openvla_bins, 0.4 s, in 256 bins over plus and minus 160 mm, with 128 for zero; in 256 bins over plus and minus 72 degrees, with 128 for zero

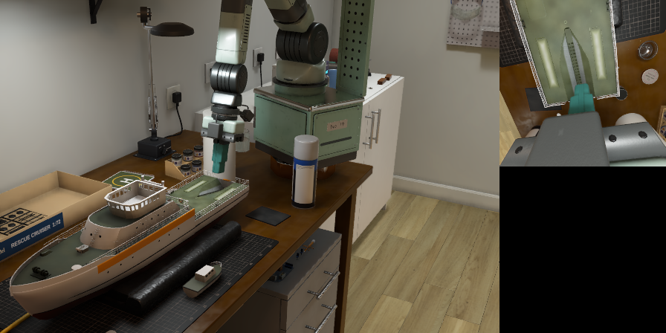R -77 3 1438, -12 98 18, -87 -19 46, 0. Camera 641, 2 -93 -36

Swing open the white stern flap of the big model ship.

132 137 131 128 128 128 1
